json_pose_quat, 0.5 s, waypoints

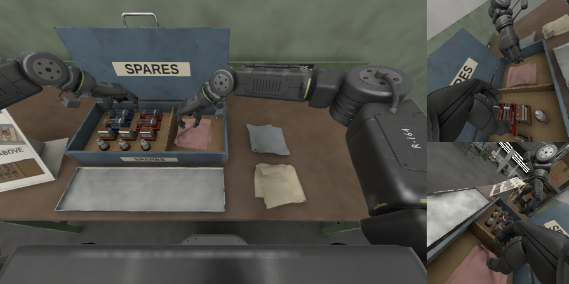R 489 85 127, 0 11 -99, 1 99 11, 25, tips 13 21 104, 20 58 105, 5 58 105, -9 34 56, -18 33 50. L 500 281 178, 0 0 -100, -64 77 0, 40, tips 13 -13 104, 20 -66 105, 5 -66 105, -8 -34 55, -18 -33 50. Base. Head 0 55. Camera 126 2 546, 57 0 -82, 0 -100 0
{"right": {"position": [0.489, 0.085, 0.127], "rotation": [0.002, 0.004, 0.998, 0.055], "gripper": 0.025, "thumb": [0.013, 0.021, 0.104], "index": [0.020, 0.058, 0.105], "middle": [0.005, 0.058, 0.105], "ring": [-0.009, 0.034, 0.056], "little": [-0.018, 0.033, 0.050]}, "left": {"position": [0.500, 0.281, 0.178], "rotation": [0.001, 0.339, -0.941, 0.000], "gripper": 0.040, "thumb": [0.013, -0.013, 0.104], "index": [0.020, -0.066, 0.105], "middle": [0.005, -0.066, 0.105], "ring": [-0.008, -0.034, 0.055], "little": [-0.018, -0.033, 0.050]}, "base": [0.000, 0.000, 0.000], "head": [0.001, 0.961]}

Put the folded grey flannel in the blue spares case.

{"right": {"position": [0.481, -0.109, 0.129], "rotation": [0.000, 0.003, 1.000, -0.001], "gripper": 0.024, "middle": [0.005, 0.059, 0.105], "ring": [-0.009, 0.034, 0.055], "little": [-0.017, 0.033, 0.049]}, "left": {"position": [0.500, 0.281, 0.179], "gripper": 0.041, "thumb": [0.013, -0.012, 0.105], "ring": [-0.008, -0.034, 0.054]}}
